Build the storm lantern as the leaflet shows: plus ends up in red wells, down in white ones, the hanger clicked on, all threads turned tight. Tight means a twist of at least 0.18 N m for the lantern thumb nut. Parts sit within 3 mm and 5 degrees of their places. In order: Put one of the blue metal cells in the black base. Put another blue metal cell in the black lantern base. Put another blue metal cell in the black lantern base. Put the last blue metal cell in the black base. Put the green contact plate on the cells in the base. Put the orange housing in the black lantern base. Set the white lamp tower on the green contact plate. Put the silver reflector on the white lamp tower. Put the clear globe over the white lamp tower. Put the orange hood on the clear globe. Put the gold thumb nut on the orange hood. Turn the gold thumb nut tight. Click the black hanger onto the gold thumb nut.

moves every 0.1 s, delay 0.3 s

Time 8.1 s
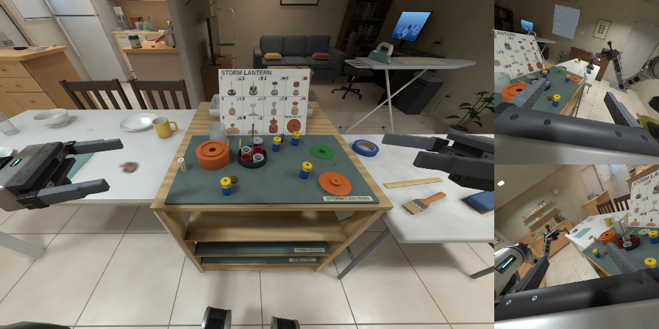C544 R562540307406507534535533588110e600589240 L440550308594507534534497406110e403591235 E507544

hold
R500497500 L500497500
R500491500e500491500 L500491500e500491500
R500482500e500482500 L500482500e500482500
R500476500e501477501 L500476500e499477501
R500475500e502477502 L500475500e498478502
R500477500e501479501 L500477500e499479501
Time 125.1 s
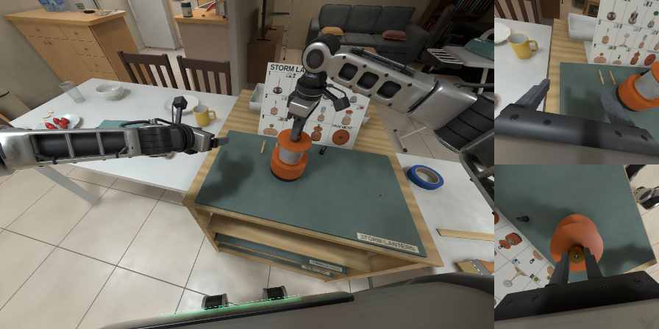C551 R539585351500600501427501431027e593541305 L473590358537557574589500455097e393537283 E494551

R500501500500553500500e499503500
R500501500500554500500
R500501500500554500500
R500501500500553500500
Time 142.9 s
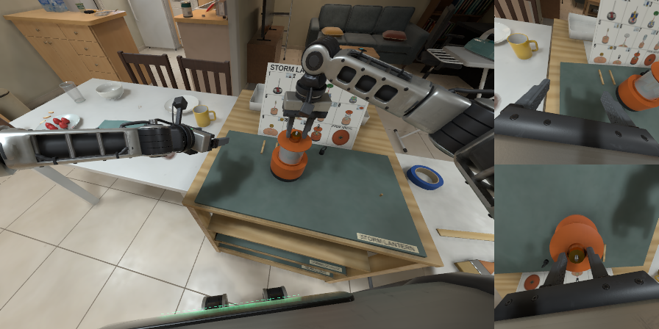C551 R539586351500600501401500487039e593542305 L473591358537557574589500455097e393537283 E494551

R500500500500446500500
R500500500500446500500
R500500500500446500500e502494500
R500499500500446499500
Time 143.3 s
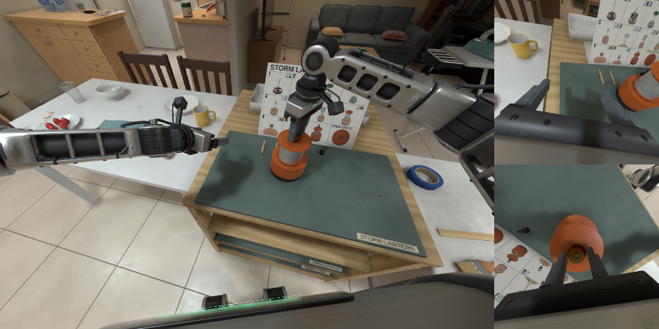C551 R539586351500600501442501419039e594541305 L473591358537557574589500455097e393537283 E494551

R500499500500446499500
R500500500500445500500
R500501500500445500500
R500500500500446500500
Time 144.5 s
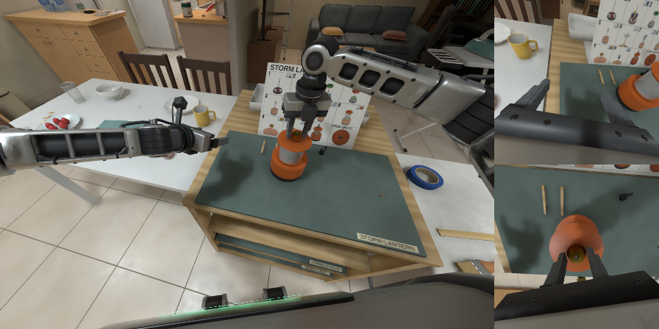C551 R539586351500600500597500525039e594537305 L473590358537557574589500455097e393537283 E494551

hold
R500500500500500500462
hold
hold
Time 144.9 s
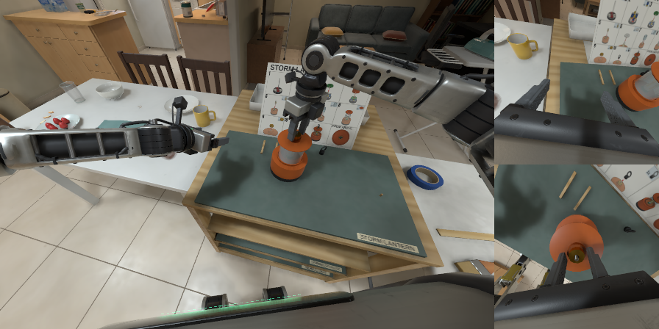C551 R539586351500600500580500560039e594537305 L473590358537557574589500455097e393537283 E494551

hold
R500500500500504500500
R500500500500523500500e499498501
R500500500500543500500
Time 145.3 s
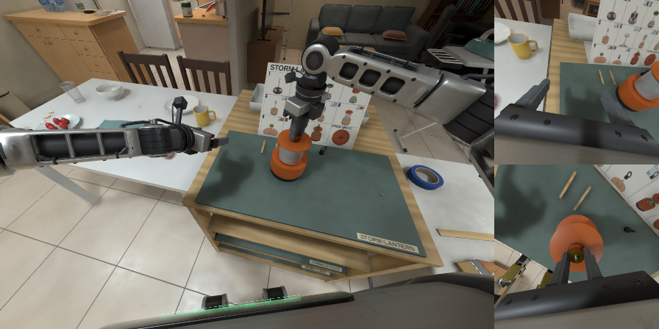C551 R539586351500600500580500561027e594537305 L473590358537557574589500455097e393537283 E494551

R500500500500552500500
R500500500500553500500
R500500500500554500500
R500500500500554500500e500500500
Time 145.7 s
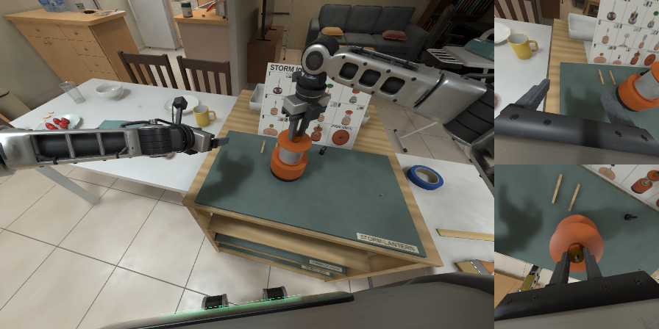C551 R539586351500600500598500521027e594537305 L473591358537557574589500455097e393537283 E494551

R500500500500554500500
R500500500500554500500
R500500500500554500500
R500501500500553500500
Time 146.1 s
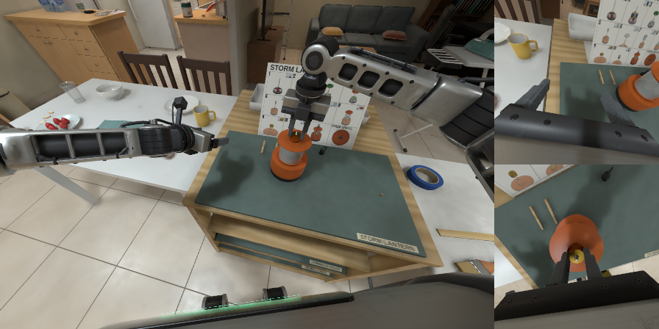C551 R539586351500600500583500444027e594538305 L473591358537557574589500455097e393537283 E494551

R500501500500553500500e500501500
R500501500500554500500
R500501500500554500500
R500501500501554500500
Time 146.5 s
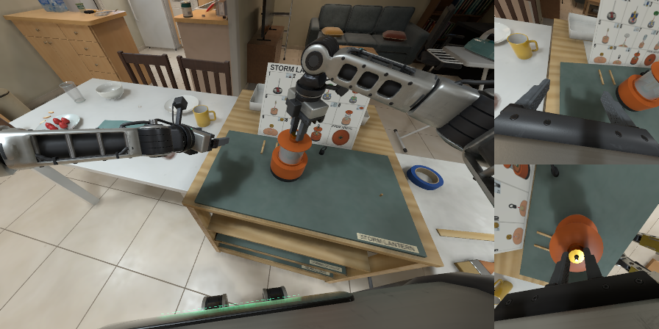C551 R539586351500600500517500402027e594539305 L473591358537557574589500455097e393537283 E494551

R500501500501554500500
R500501500500554500500e500500500
R500501500500554500500
R500501500500553500500
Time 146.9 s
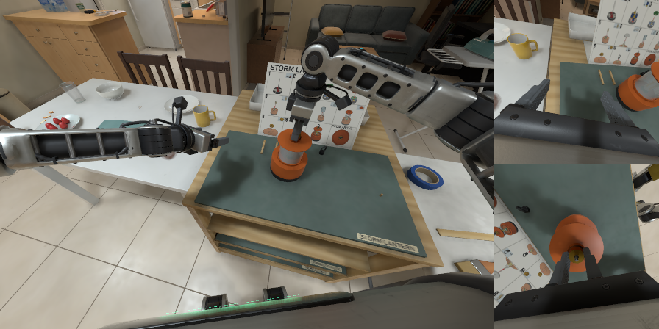C551 R539586351500600501440501420027e593541305 L473590358537557574589500455097e393537283 E494551

R500501500500553500500
R500501500500554500500
R500501500500554500500
R500501500500554501500
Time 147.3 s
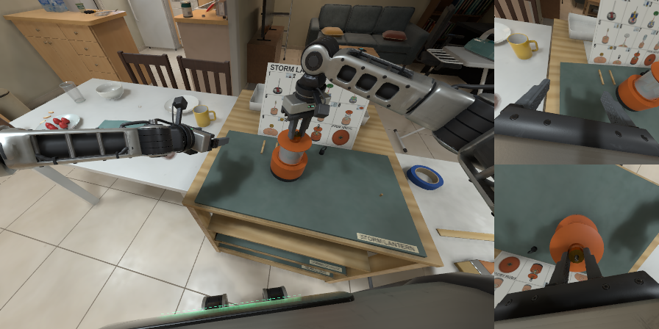C551 R539586351501600501401501487027e593542305 L473590358537557574589500455097e393537283 E494551

R500501500500554501500e500504499
R500501500500551500500
R500501500501539500500
R500501500501526500500
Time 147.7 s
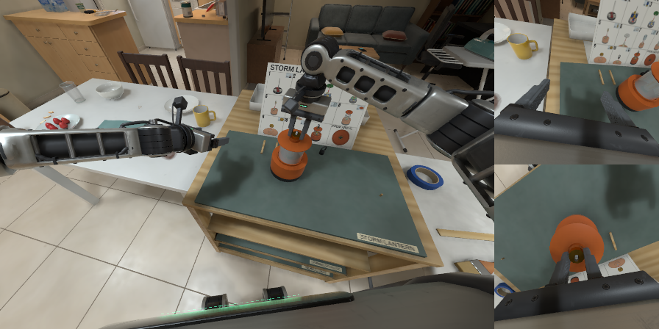C551 R539586351500600500422500563027e593544305 L473591358537557574589500455097e393537283 E494551

R500501500500516500500
R500501500499509500500
hold
hold
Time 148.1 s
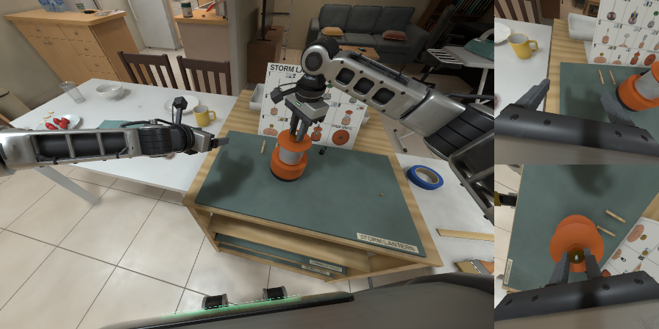C551 R539586351500600501463499593027e592545305 L473591358537557574589500455097e393537283 E494551

R500501500500500500516
hold
hold
hold
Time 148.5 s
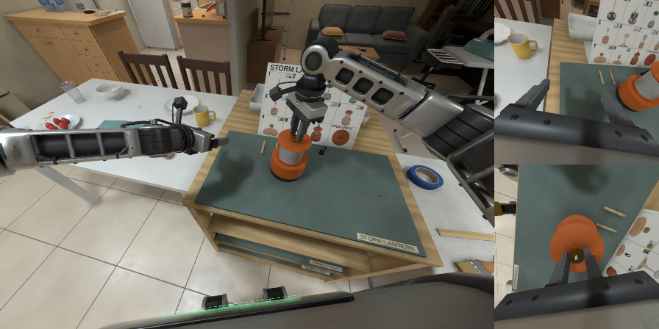C551 R539586351500600500467500594027e592545305 L473591358537557574589500455097e393537283 E494551

R500499500500497500500
R500499500500477500500
R500499500500456500500e503493500
R500498500500447500500
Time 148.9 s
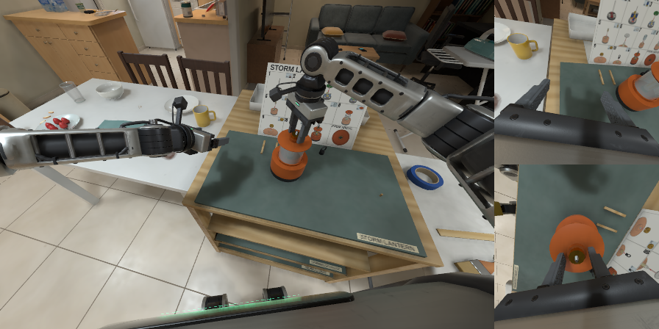C551 R539586351500600500467500594043e592545305 L473591358537557574589500455097e393537283 E494551

R500498500500445500500
R500499500500444500500
R500499500500444500500
R500499500500445500500
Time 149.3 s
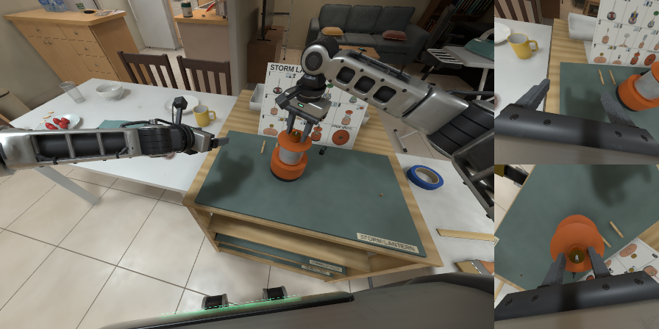C551 R539585351500600501417500556043e593543305 L473591358537557574589500455097e393537283 E494551

R500498500500445500500e501493501
R500498500500445500500
R500499500500445500500
R500499500500445499500
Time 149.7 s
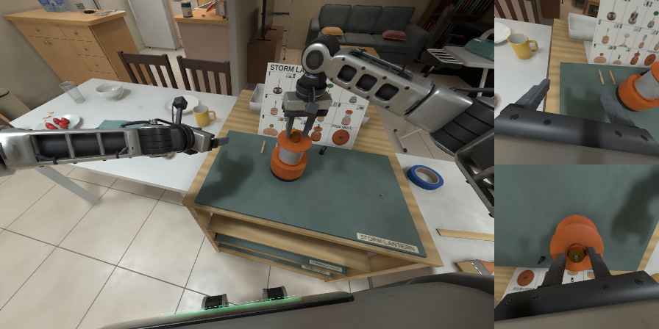C551 R539585351500600501403500476043e593541305 L473590358537557574589500455097e393537283 E494551

R500498500500444499500
R500498500500444500500e500495501
R500499500500445500500
R500499500500445500500
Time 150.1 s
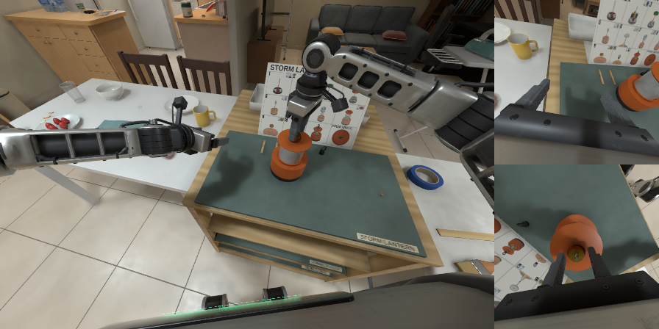C551 R539584351501600501452501412043e593540305 L473591358537557574589500455097e393537283 E494551

R500499500500445500500
R500499501500445500500e500494501
R500499500500446500500
R500498500500454500500
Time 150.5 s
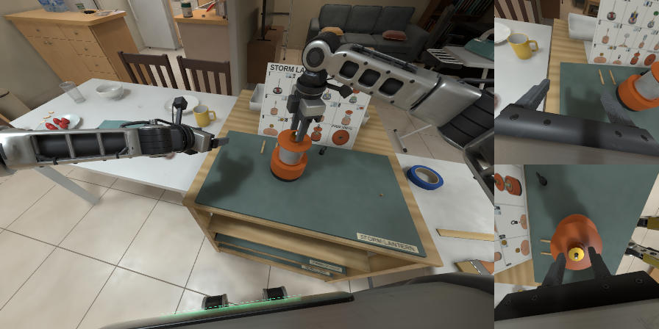C551 R538584351500600501533500406043e594539305 L473591358537557574589500455097e393537283 E494551

R500498500500465500500
R500491500500480500500
R502484501501494500500
R508482507502503499500
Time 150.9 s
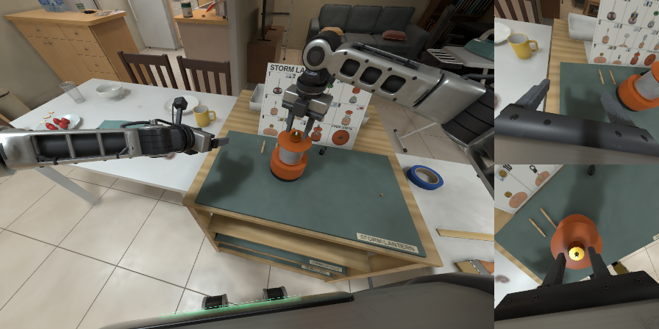C551 R539583351500600500588500452043e594537306 L473591358537557574589500455097e393537283 E494551

R516485513502507497500
R523492518503510497500
R527501519504512496500
R531514518505514495500
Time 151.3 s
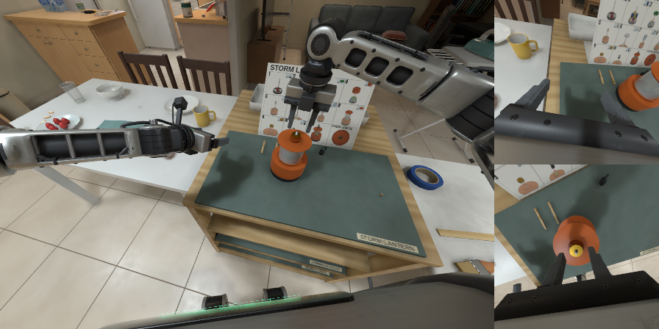C551 R541577353501600502591500459043e594534306 L473591358537557574589500455097e393537283 E494551

R533526517505516495497
R534535515505517495500e509508493
R534538513506517495500
R533540512506517495500
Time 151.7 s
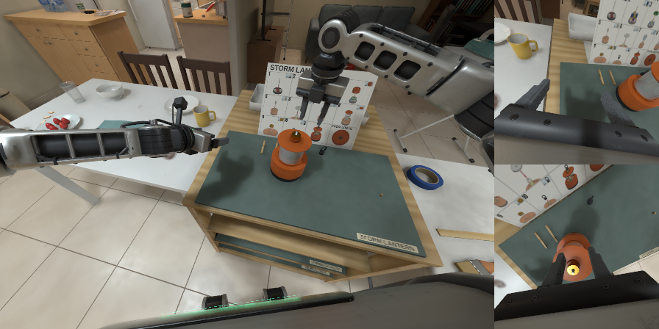C551 R553580361508599507582497443043e597535304 L473591358537557574589500455097e393537283 E494551

R532541512506516494500
R531539512506516494500
R527536512505515495500
R520527509504511497500
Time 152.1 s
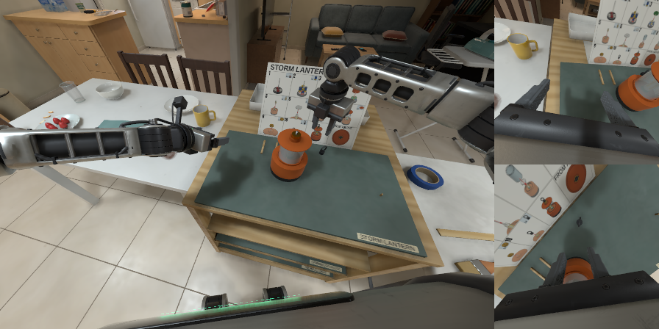C551 R568596367518598512564497423040e599540301 L473590358537557574589500455097e393537283 E494551

R512518506503507498500
R507509504
R503504502501501499500
hold
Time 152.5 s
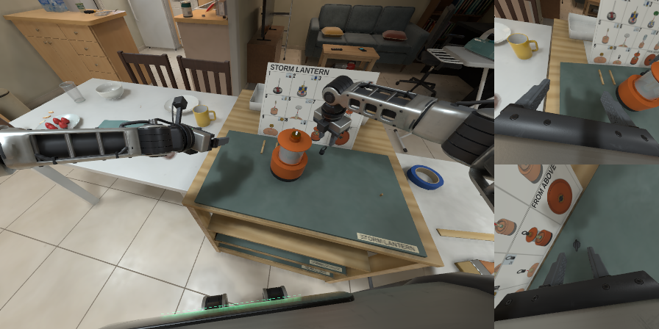C551 R579610371527595514548499412040e597545301 L473590358537557574589500455097e393537283 E494551

hold
hold
hold
hold
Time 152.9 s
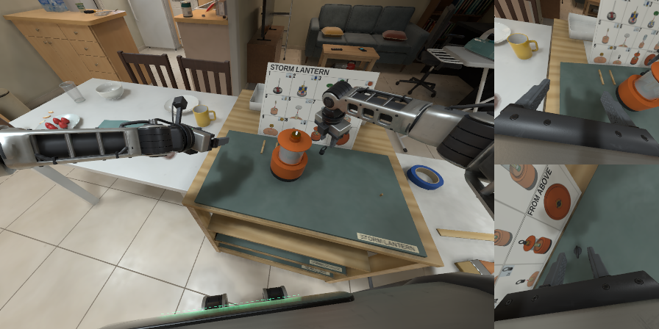C551 R580612372528595514546500411040e597546302 L473590358537557574589500455097e393537283 E494551

R500507500
R501515501
R501519501
R502519501
R502517501
R501514501
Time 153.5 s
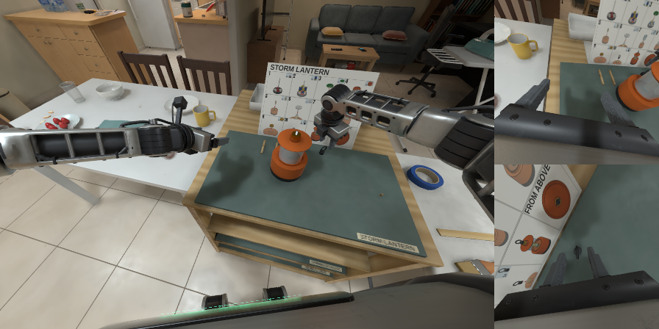C551 R580616372528595514546500411040e596548302 L473590358537557574589500455097e393537283 E494551

R500509500
R500504500
hold
hold
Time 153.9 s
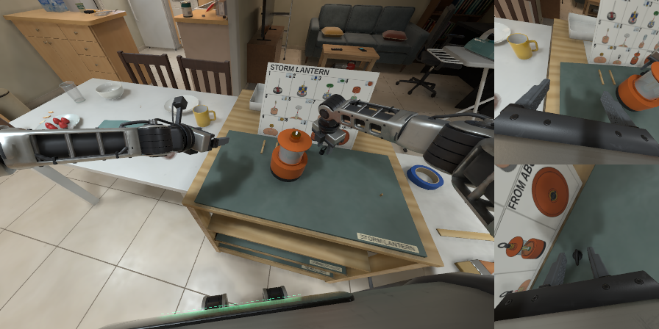C551 R580623373528595514546499411040e594551302 L473590358537557574589500455097e393537283 E494551

R500500500500500500460
hold
hold
hold
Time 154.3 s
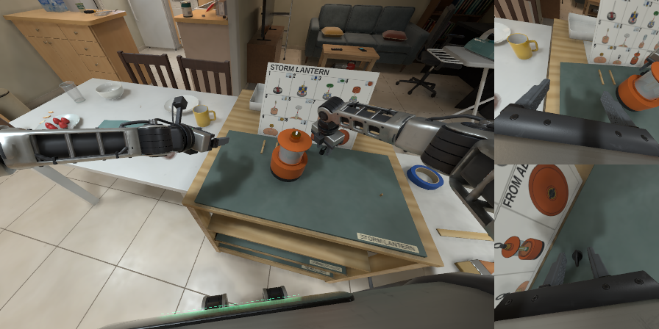C551 R580623373528595514546500411025e594551302 L473590358537557574589500455097e393537283 E494551

R500498500
R499490500
R498480500500499500500
R491468497500496500500
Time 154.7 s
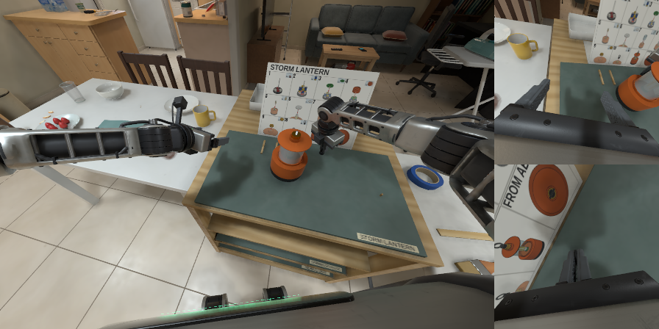C551 R580623373528595514546500411005e594551302 L473590358537557574589500455097e393537283 E494551

R483460493500493500500e511480498
R478454490500491500500
R475453488499490500500
R473453488499490500500
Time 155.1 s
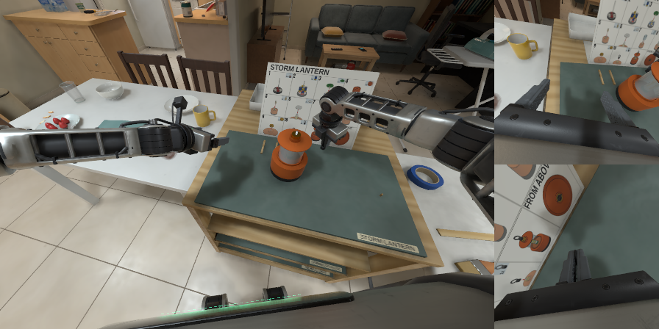C551 R576610371527595516551500414005e598545301 L473591358537557574589500455097e393537283 E494551

R473453487499490500500
R472454486499489500500
R469457485500489500500
R464463482500489500500
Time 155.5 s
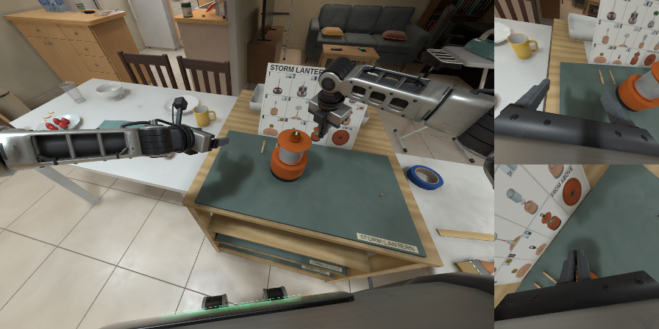C551 R565590366525595520564500423005e600538301 L473591358537557574589500455097e393537283 E494551

R462470480499490500500
R462481480499491500500e486490510
R466493482500492500500
R477503488500495500500
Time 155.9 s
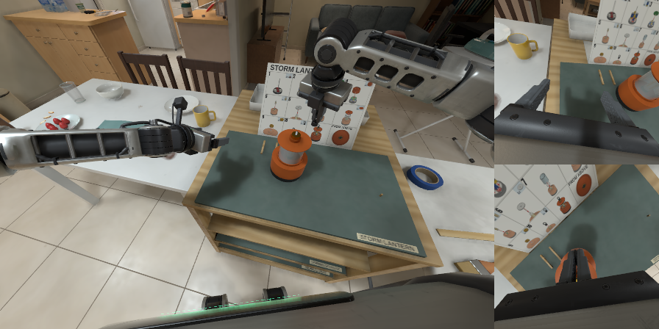C551 R550574358521595524575500434005e597532304 L473591358537557574589500455097e393537283 E494551

R489509494499498501500
R496508498499499501500
hold
hold
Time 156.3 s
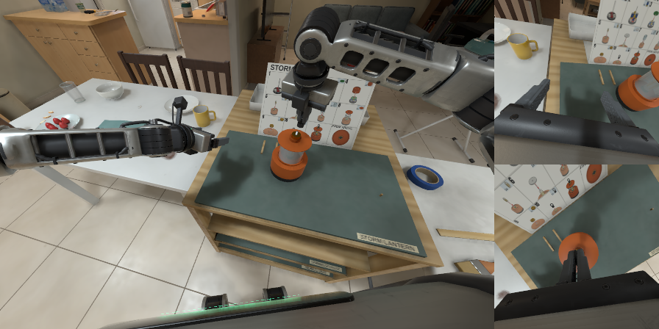C551 R540573353519595525580499441005e593531307 L473590358537557574589500455097e393537283 E494551

R500500500
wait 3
R500502500
R500505500501500500500
R500507500
R500507500
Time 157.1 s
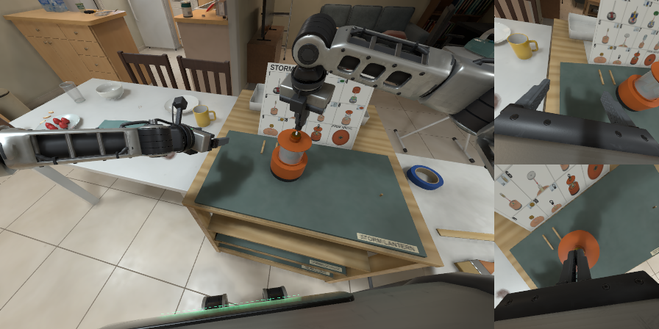C551 R540574352519595525581500441005e593532307 L473591358537557574589500455097e393537283 E494551

R500507500
R500506500
R501505501
R501502501
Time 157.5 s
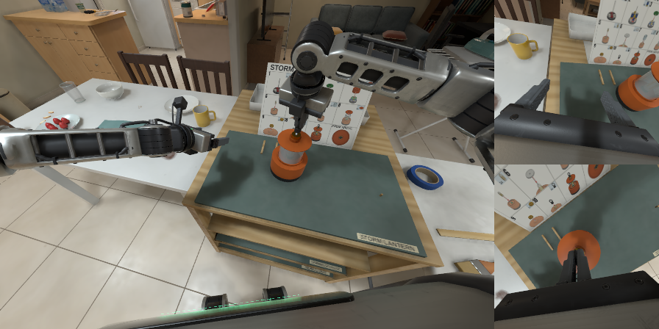C551 R539577352519595526581500441005e593533306 L473590358537557574589500455097e393537283 E494551

hold
hold
R501503501
R501506501
R501508501
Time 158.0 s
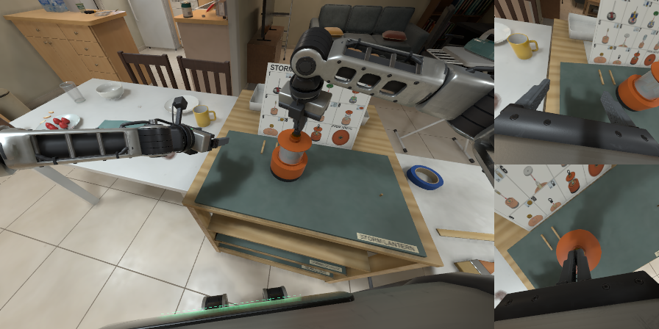C551 R540578352518595526581500441005e593534306 L473590358537557574589500455097e393537283 E494551

R501510501
R501510502
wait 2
R501507501
R501504501
R501501501
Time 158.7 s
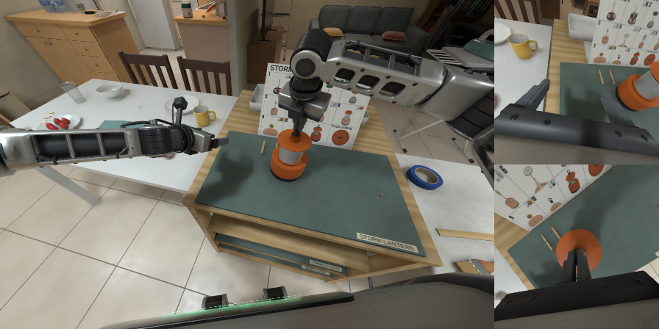C551 R539579353518595526581500441005e593534307 L473590358537557574589500455097e393537283 E494551

R501498501
hold
R500497501
hold
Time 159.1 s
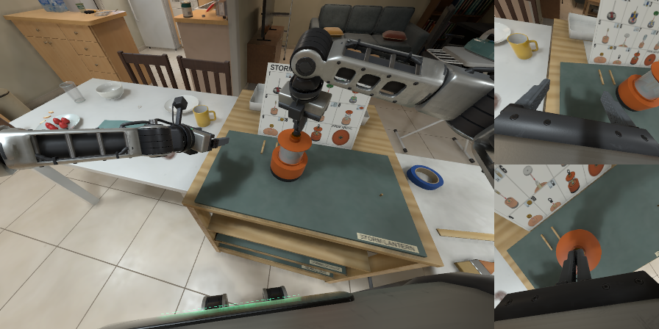C551 R540578352518595525581500441005e593534306 L473590358537557574589500455097e393537283 E494551

hold
R500499500500500500527
R500500500
hold
R500500500
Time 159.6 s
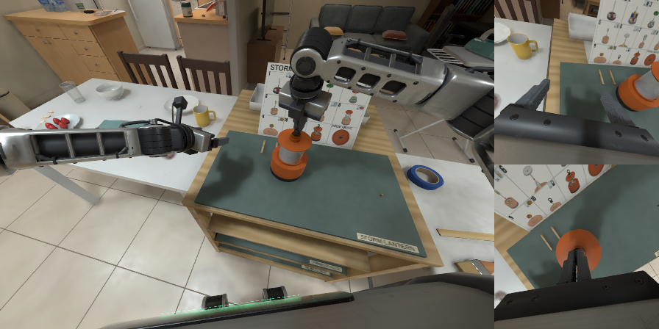C551 R539578352518595525581500441010e593534306 L473590358537557574589500455097e393537283 E494551

R499492499
R498484497
R499482497501499500500
R501484498502497499500
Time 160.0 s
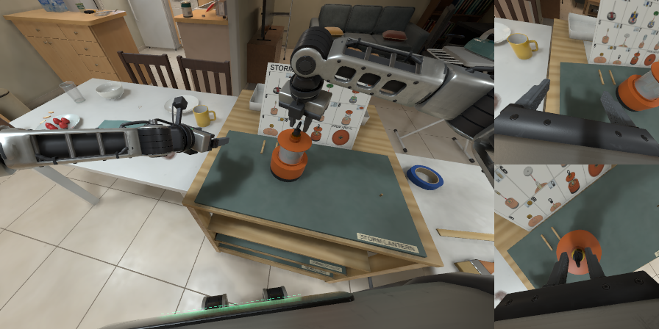C551 R539577352519595525581500441032e593533306 L473591358537557574589500455097e393537283 E494551

R503486500505494499500
R505488502508490498500
R507490503509488498500
R508491503510487498500
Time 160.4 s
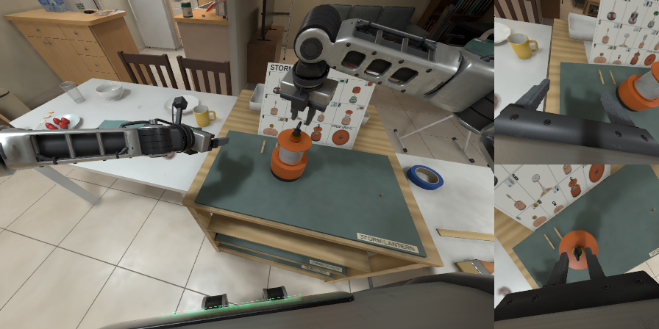C551 R540569352518594530583502445032e594530306 L473591358537557574589500455097e393537283 E494551

R508491503511486498500
R508491503511485498500
R508491503511486498500
R508492502511486498500
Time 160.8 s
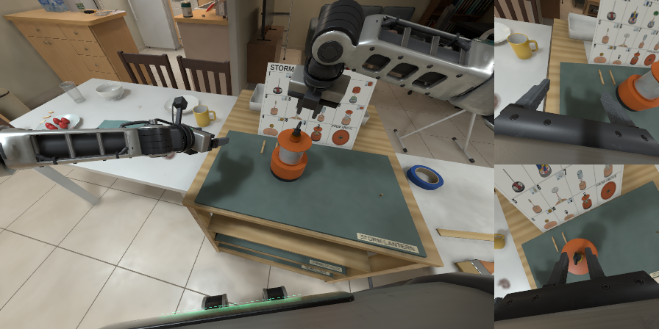C551 R543565353513587547593506463032e602529301 L473591358537557573589500455097e393537283 E494551

R509492502511486498500
R509492502511486498500
R508493502511486498500
R508494501511486498500
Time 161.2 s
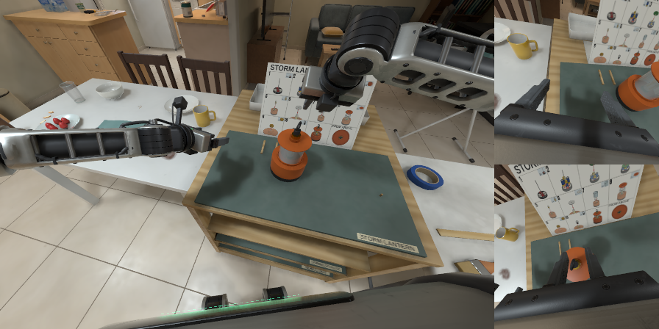C551 R547561354504578563599507485032e610530293 L473591358537557573589500455097e393537283 E494551

R509495500511486498500
R510496499511486498500
R510499497510488498500
R510502495508491498538
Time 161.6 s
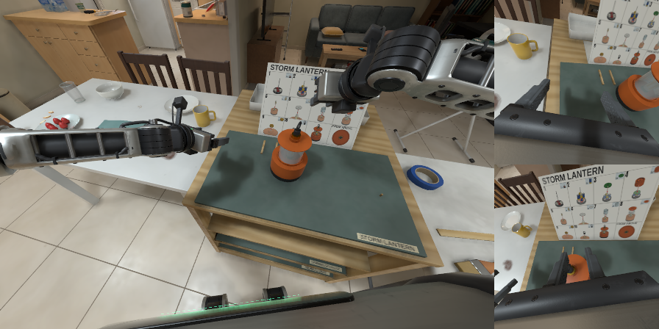C551 R550559354492566574600504507032e619530281 L473591358537557573589500455097e393537283 E494551

R511506492
R513509488500500500500
R513509483496505501500
R513508481493510502500
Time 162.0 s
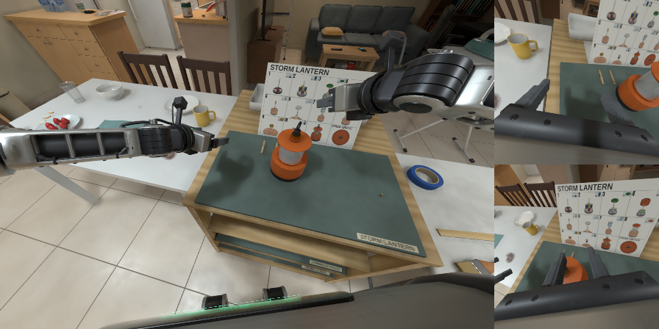C551 R555559352483558580598500521069e625531270 L473590358537557574589500455097e393537283 E494551

R511507480491513502500
R511506480490515502500
R510505481490514502500
R508505483490513502500
